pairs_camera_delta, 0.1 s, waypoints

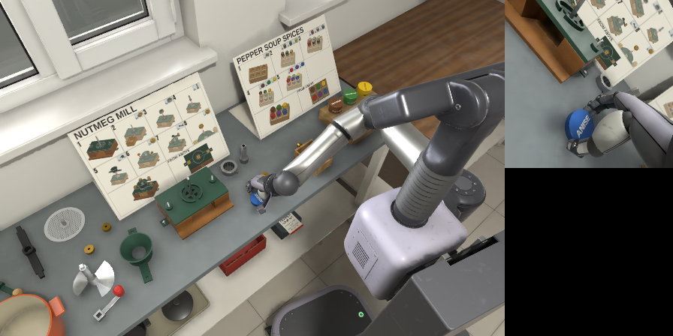R 19 93 1195, 0 60 80, -63 -62 47, 48, tips 13 8 104, 20 68 106, 5 69 106, -8 34 56. Base. Camera 1019, 0 -61 -79

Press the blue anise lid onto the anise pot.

position x=+0 y=-1 z=+0 grip=-18 thumb thumb_x=+4 thumb_y=+41 thumb_z=-13 index index_x=-2 index_y=-19 index_z=-4 middle middle_x=-1 middle_y=-17 middle_z=-6 ring ring_x=+0 ring_y=+0 ring_z=-2 | base forward=+0 left=+0 turn_left=+0.0
